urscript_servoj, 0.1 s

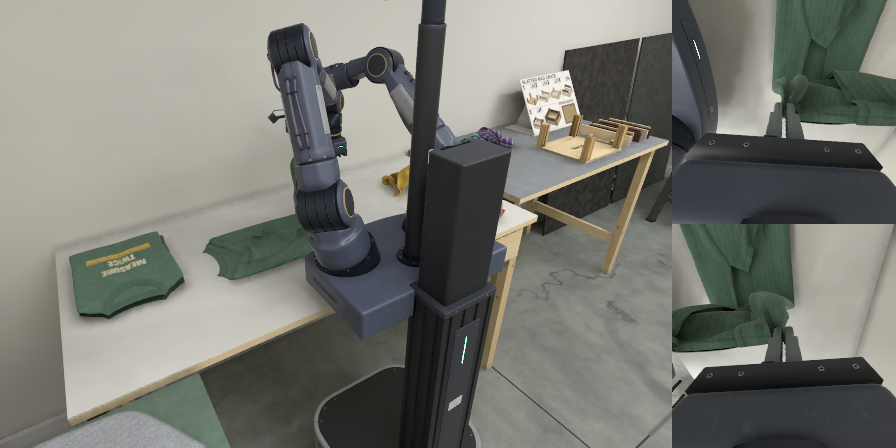R joints -29 54 -7 61 -13 74 -61, 564 2 1064, 0 0 -100, 100 1 0, 4. L joints -44 30 -7 107 -15 57 137, 362 1 1064, 0 0 -100, 100 0 0, 5. Torso joints 592. Base. Camera -680 620 1589, 74 -45 -50, -53 -85 -3
servoj([-0.5077, 0.9456, -0.1191, 1.0673, -0.2300, 1.2853, -1.0640]) # right
rq_move(245) # right
servoj([-0.7659, 0.5222, -0.1231, 1.8623, -0.2592, 0.9940, 2.3898]) # left
rq_move(244) # left
set_torso([0.592])
set_base([0.000, 0.000, 0.0000])

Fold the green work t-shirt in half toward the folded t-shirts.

servoj([-0.5076, 0.9465, -0.1190, 1.0655, -0.2299, 1.2870, -1.0643]) # right
rq_move(255) # right
rq_move(255) # left
set_base([0.000, 0.059, -0.0005])
